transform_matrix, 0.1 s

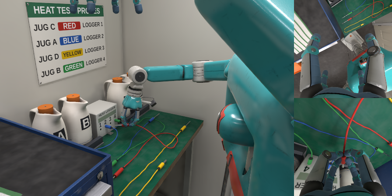R 478 -407 87, 16 13 -98, 51 84 19, 12, tips 0 -9 121, 13 0 122, 0 16 123, -13 0 123. L 417 -37 543, 0 0 -100, 0 -100 0, 126, tips 0 73 123, 73 0 123, 0 -73 123, -73 0 123. Base. Camera 230 468 532, 18 -92 -34, -98 -19 0
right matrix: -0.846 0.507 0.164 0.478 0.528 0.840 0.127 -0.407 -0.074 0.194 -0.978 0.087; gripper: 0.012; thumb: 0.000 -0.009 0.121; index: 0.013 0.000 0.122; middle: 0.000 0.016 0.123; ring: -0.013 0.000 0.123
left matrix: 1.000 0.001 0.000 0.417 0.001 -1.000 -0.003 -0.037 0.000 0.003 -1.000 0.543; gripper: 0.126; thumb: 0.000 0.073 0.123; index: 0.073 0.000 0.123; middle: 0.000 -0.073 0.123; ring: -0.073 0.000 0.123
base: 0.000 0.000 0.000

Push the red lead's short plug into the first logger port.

right matrix: -0.752 0.629 0.197 0.498 0.651 0.755 0.076 -0.396 -0.101 0.185 -0.977 0.080; gripper: 0.000; thumb: 0.000 -0.005 0.119; index: 0.003 0.000 0.117; middle: 0.000 0.003 0.117; ring: 0.001 0.000 0.116
